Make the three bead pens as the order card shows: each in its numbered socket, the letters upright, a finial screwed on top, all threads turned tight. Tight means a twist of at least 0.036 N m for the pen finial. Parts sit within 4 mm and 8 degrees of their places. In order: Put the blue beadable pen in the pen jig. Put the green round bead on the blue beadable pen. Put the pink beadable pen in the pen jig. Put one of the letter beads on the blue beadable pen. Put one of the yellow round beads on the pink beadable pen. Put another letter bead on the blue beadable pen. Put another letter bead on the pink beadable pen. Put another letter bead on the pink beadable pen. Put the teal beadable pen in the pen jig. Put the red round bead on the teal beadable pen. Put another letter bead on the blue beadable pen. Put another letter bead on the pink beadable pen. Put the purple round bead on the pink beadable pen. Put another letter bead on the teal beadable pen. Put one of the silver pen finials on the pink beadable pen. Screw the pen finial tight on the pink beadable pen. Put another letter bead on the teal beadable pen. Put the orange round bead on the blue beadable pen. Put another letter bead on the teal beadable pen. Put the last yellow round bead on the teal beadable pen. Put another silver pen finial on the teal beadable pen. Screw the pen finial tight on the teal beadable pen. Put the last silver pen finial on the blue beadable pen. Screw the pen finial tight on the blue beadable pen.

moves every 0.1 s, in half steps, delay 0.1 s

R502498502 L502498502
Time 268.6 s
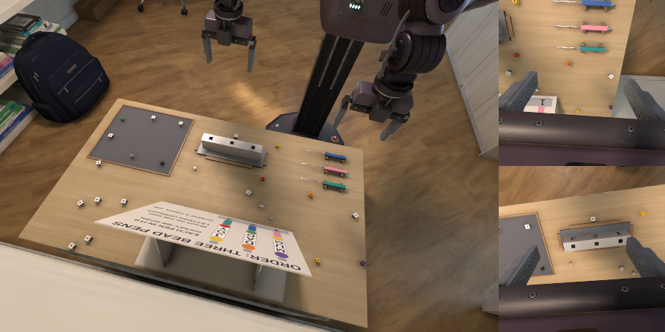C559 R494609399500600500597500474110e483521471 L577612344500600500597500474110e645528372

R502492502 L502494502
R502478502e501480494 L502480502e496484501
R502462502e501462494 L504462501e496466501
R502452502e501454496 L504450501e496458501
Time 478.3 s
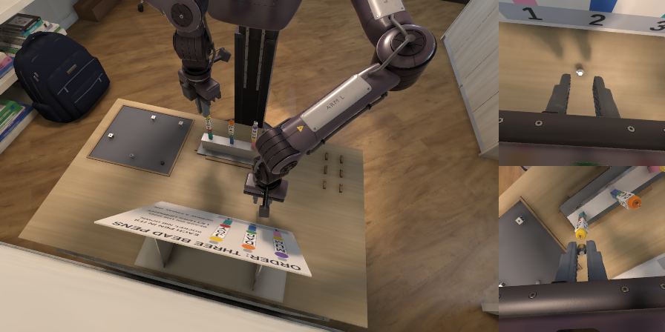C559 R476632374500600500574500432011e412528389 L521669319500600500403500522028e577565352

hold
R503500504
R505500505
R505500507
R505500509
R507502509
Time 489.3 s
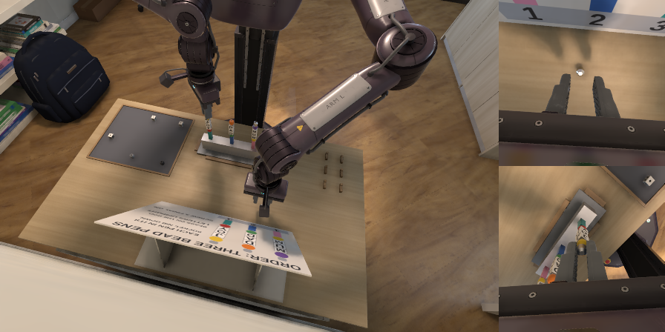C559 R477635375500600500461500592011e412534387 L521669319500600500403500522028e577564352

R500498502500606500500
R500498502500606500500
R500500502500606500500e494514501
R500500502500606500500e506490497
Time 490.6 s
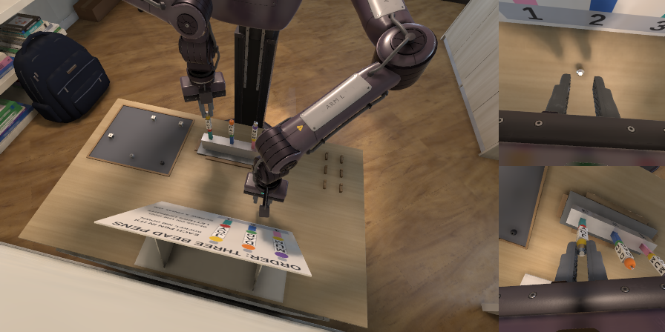C559 R478635375500600499596500526011e410539387 L521669319500600500403500522028e577564352

R498498502
hold
hold
hold
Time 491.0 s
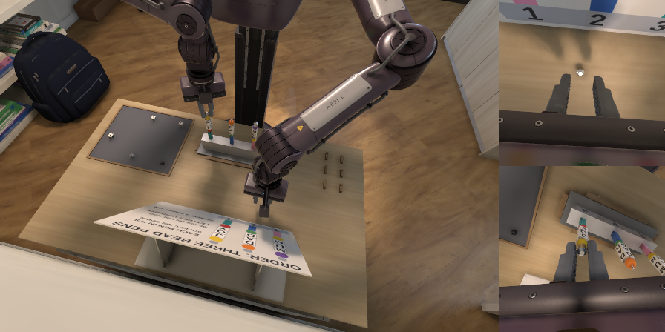C559 R477635375500600500596500526020e410539388 L521669319500600500403500522028e577564352

R500500502500474500500
R500500502500432500500
R500498502500404500500e508480499
R501498504500396500500
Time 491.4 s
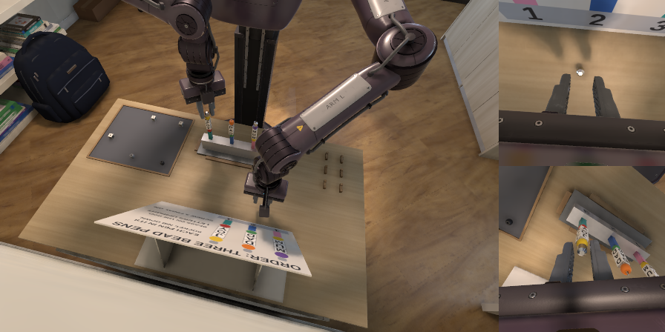C559 R477635375500600500587500549020e410539388 L521669319500600500403500522028e577564352

R501498504500394500500
R500500502500394500500e506478499
R500500502500394500500
R500498502500394500500
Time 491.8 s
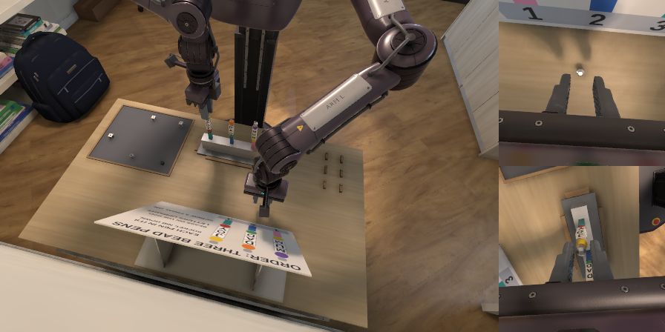C559 R478635375501600500525500597020e412534387 L521669319500600500403500522028e577564352

R500498502500392500500e510478499
R498500502498394500500
R500498502500394498500
R500498502500394500500e512474500
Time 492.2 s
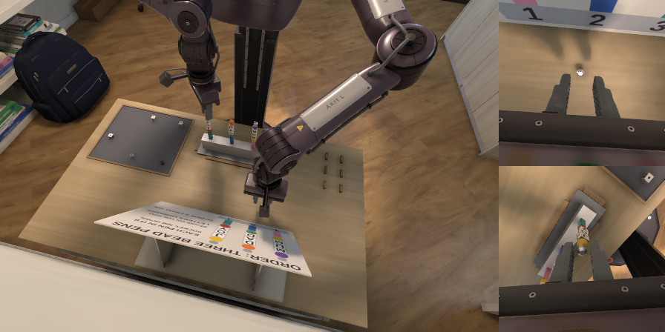C559 R477635375500600500447500585020e414529387 L521669319500600500403500522028e577564352

R500500502500394500500
R500498502500392500500
R500498502500392500500
R500498502500394500500e516474500
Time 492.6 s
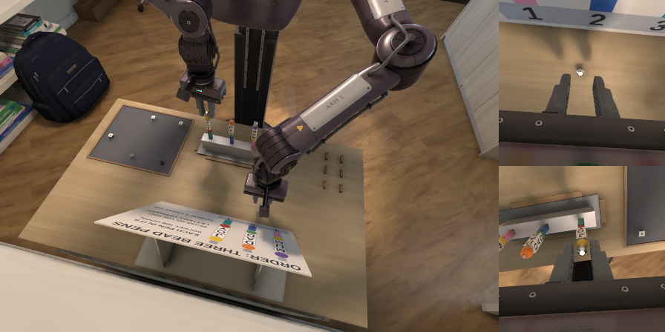C559 R478635375500600501402500519020e417524387 L521669319500600500403500522028e577564352

R499500504500394498500
R501500504500394498500
R500498502500394500500e522474501
R498498502500394500500
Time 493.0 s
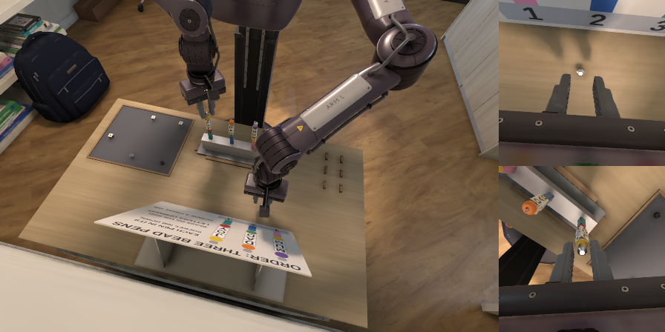C559 R478635375500600501419500442020e421519387 L521669319500600500403500522028e577564352

R500498500500394500500
R500498502500394500500e523476503
R500500502500394498500
R500500502500394498500
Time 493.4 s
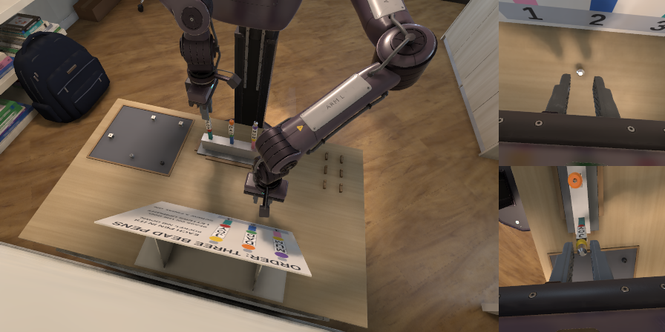C559 R477635375499600501487500401020e426513388 L521669319500600500403500522028e577564352

R498498502500394500500e506494499
R498498502500394500500
R500500502500418500500
R500500502500462500500
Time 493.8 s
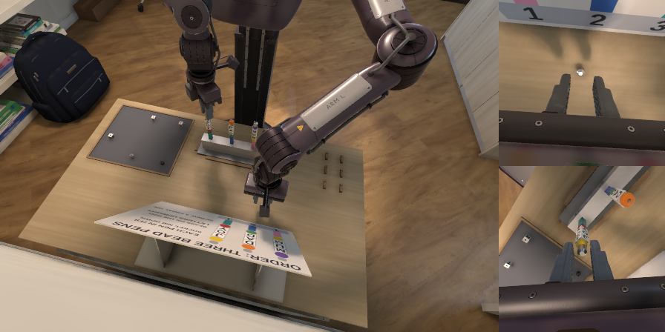C559 R477635375500600500563500422020e429510389 L521669319500600500403500522028e577564352

hold
R498498502498500500500
R498498502498500500480
hold
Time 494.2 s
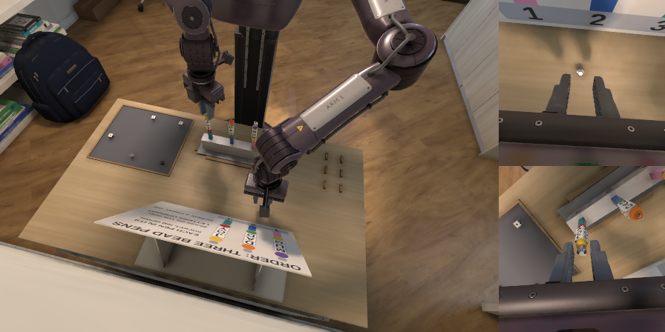C559 R477635375499600500575500434020e430509389 L521669319500600500403500522028e577564352

hold
hold
hold
hold
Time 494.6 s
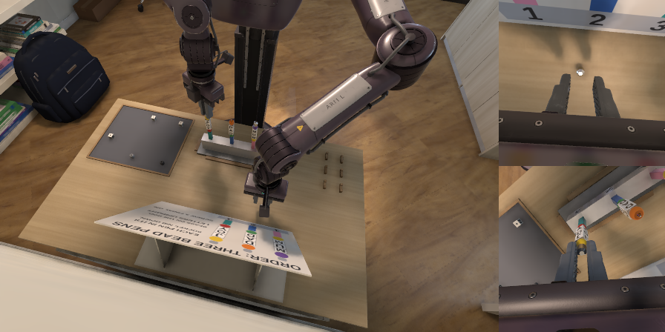C559 R477635375499600499575500434011e430509389 L521669319500600500403500522028e577564352

R500500502500524500500
R500500502500568500500
R500500502500596500500
R498500502500606500500
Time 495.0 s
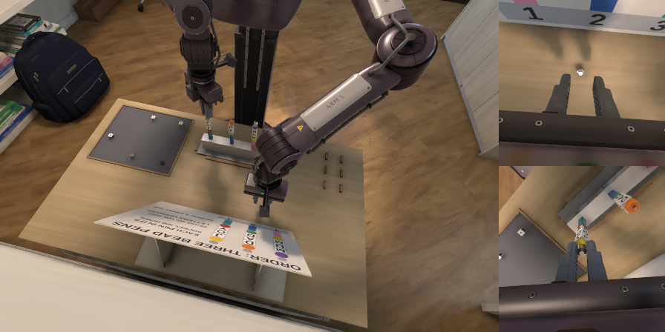C559 R478635375499600500557500418011e428511388 L521669319500600500403500522028e577564352

R498500502500606500500
R500498502500606500500e479526497
R500498502498606500500
R500500502498606500500e484522498
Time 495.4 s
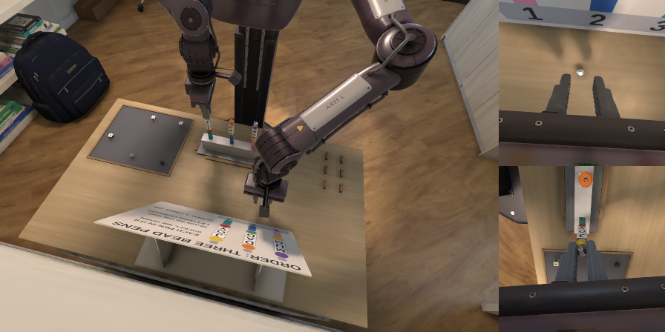C559 R478635375500600501480501402011e423517388 L521669319500600500403500522028e577564352

R500500502498606500500
R500500502500606500500
R498498502500606500500
R498498502500606500500e486522500
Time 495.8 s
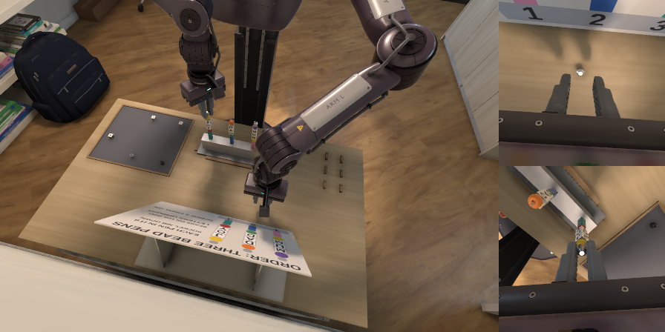C559 R478635375500600501415500447011e419522387 L521669319500600500403500522028e577564352

R500500502500606500500
R500500502500606502500
R500500502500606502500e490524497
R500498502498606500500
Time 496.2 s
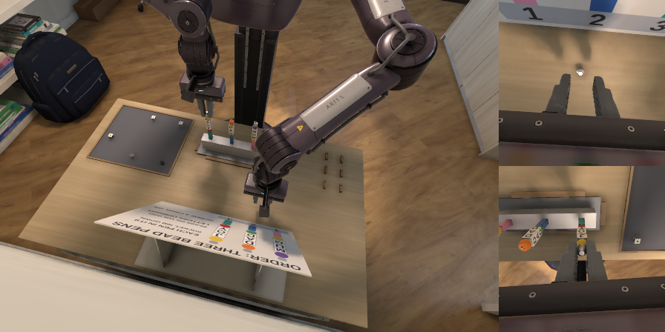C559 R478635375500600501403500525011e415528387 L521669319500600500403500522028e577564352

R500498502498606500500
R498500502500606500500e490520501
R500500502500606500500
R500498502500606500500
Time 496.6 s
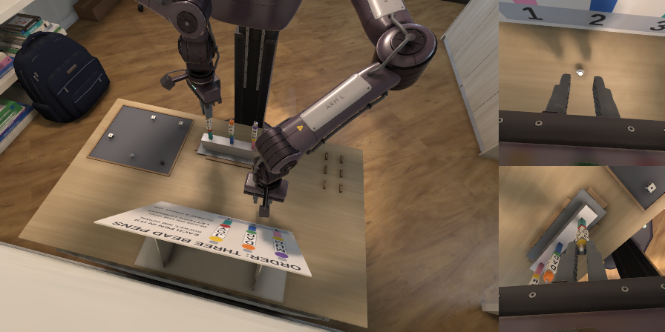C559 R477635375501600500452500588011e413532387 L521669319500600500403500522028e577564352

R500498502500606500500e494516501
R500500502500606500500
R500498502500606500500
R500498502500608500500e496508501
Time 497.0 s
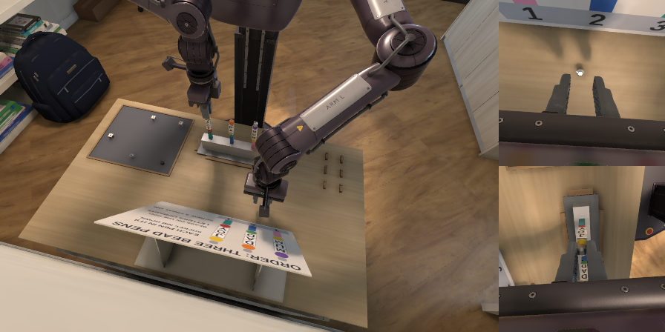C559 R478635375501600500531500595011e411537388 L521669319500600500403500522028e577564352

R500500500500606500500e506492497
R500500502500606500500
R500498502500582500500
R498498502500538500500e502502500
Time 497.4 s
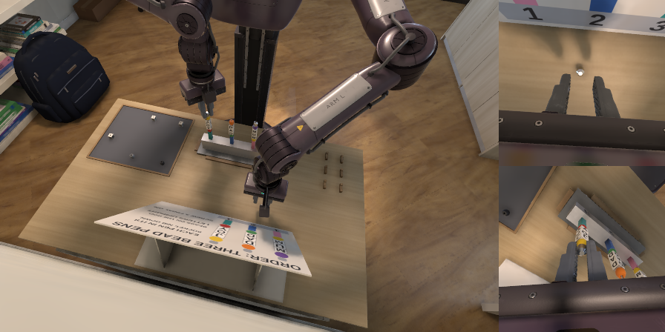C559 R478635375500600500590500543011e411538387 L521669319500600500403500522028e577564352

R498498502500510500500
hold
hold
R500500502500500500510
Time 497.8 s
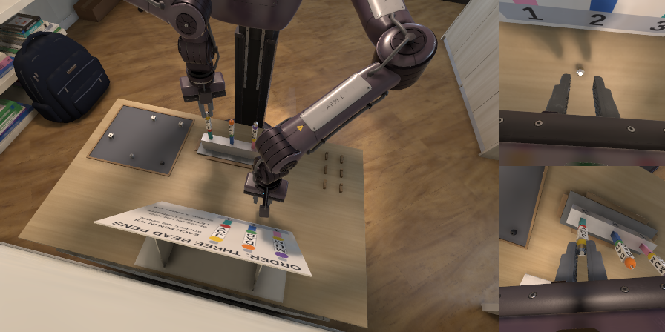C559 R477635375500600500596500526011e411538388 L521669319500600500403500522028e577564352

R500500502500500500509
hold
hold
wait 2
R500498502498476500500
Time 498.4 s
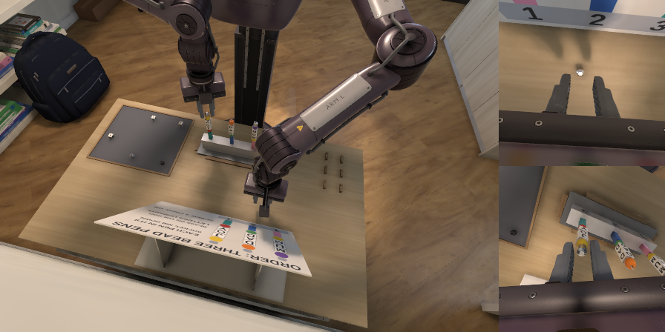C559 R477635375500600500596500526020e411538388 L521669319500600500403500522028e577564352

R500498502498432500500
R500498502500402500500
R500498502500394500500e510480499
R500500502500394500500
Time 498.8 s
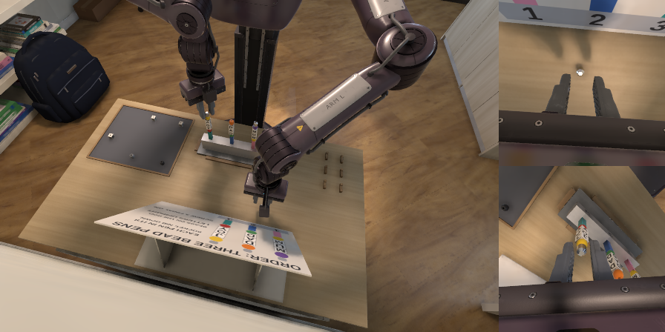C559 R478635375501600500576500565020e411537387 L521669319500600500403500522028e577564352

R500500502500394500500
R500498502500394500500e510478499
R500498502498394500500
R498500502498394500500e512476500
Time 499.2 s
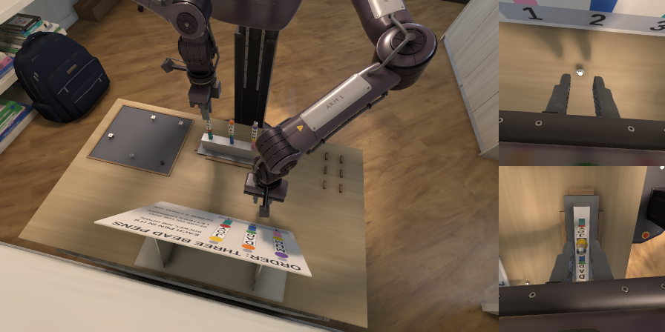C559 R478635375501600500505500600020e413532387 L521669319500600500403500522028e577564352

R500498502500394500500
R501498504500394500500
R499500504500394500500e514476500
R500498502500394500500
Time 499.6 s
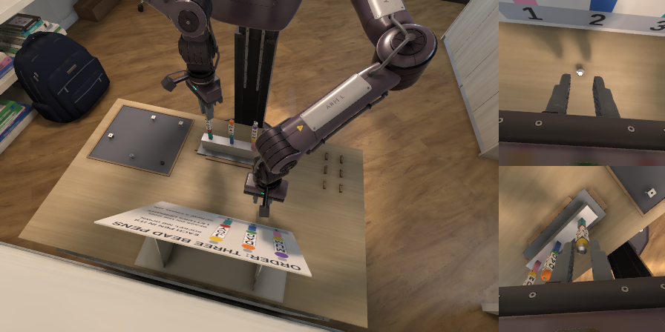C559 R478635375500600500431500572020e416527387 L521669319500600500403500522028e577564352

R500498502500394500500
R500500502500394500500
R500498502500394500500e518476500
R498498502500394500500
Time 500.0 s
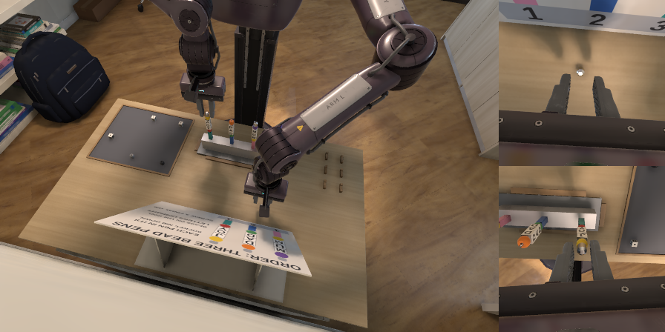C559 R478635375500600501400500499020e419522387 L521669319500600500403500522028e577564352

R498498502500394500500e518474502
R500500502500394500500
R500498502500394498500
R500498502500394498500e521476505
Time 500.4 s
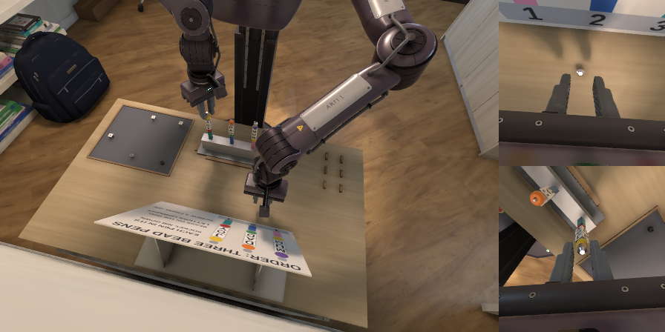C559 R477635375499600500432500427020e424516387 L521669319500600500403500522028e577564352

R498500502500394500500
R500500502500394500500
R500498502500394500500e504496501
R498498502500394500500
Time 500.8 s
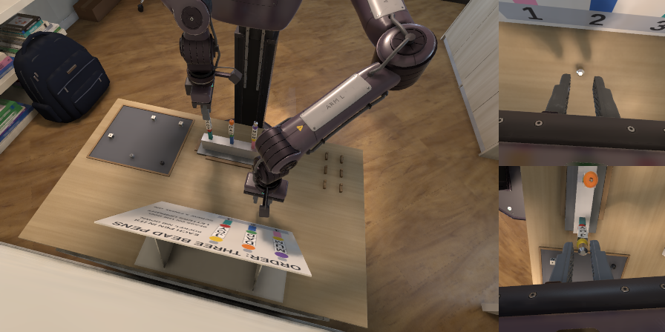C559 R478635375500600500507500400020e428511389 L521669319500600500403500522028e577564352

R498500502500394500500e498502498
R500498502500418500500
R500498502500462500500e496506499
R500500502500490500500
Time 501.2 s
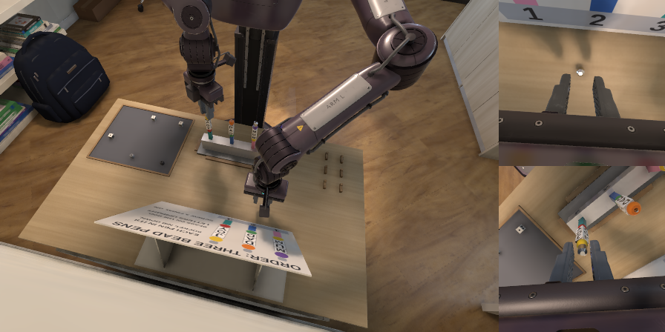C559 R478635375500600500572500431020e429510389 L521669319500600500403500522028e577564352

hold
R498498502500502500492
hold
R500498502500500500492
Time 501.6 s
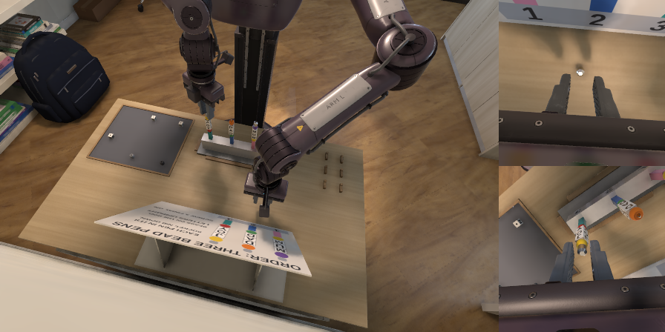C559 R477635375500600500575500434020e428511389 L521669319500600500403500522028e577564352

R500500502
R500500502500500500495
hold
R500498502498500500495
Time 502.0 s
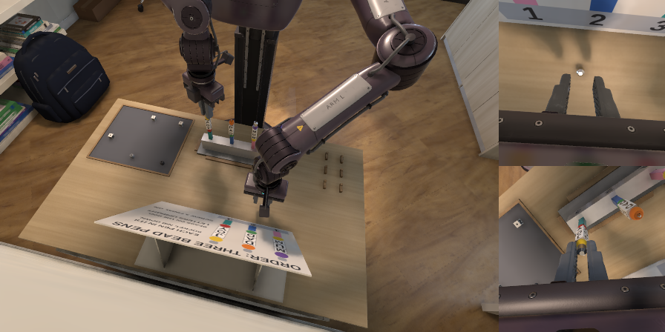C559 R478635375500600500575500434012e428511389 L521669319500600500403500522028e577564352

hold
R498498502500500500500
hold
R500500502500524500500
